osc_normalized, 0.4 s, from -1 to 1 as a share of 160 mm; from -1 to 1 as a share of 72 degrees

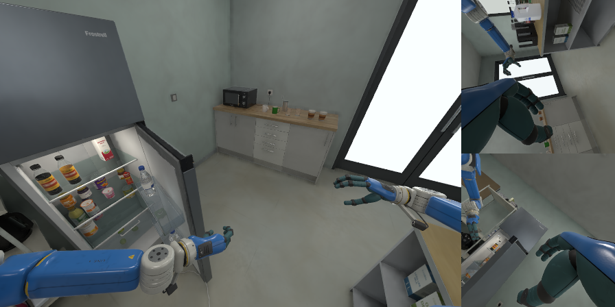R 500 -465 1179, 35 72 -60, 26 54 80, 72, tips 15 3 124, 21 91 125, 4 90 125. L 457 -2 1086, 80 -18 -57, 11 98 -14, 34, tips 15 -22 124, 21 -71 125, 4 -71 125. Base. Head -6 32. Camera 142 -17 1602, 85 -8 -52, -10 -100 0

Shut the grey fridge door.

[-0.001, 0.005, 0.002, 0.000, 0.000, 0.000, -0.51, 0.000, 0.000, 0.000, 0.000, 0.000, 0.000, 0.000, 0.000, 0.000, 0.000, 0.004, 0.000, 0.000, 0.000, 0.000, 0.31, 0.000, 0.000, 0.000, 0.000, 0.000, 0.000, 0.000, 0.000, 0.000, 0.118, 0.217, 0.176, 0.000, 0.000]
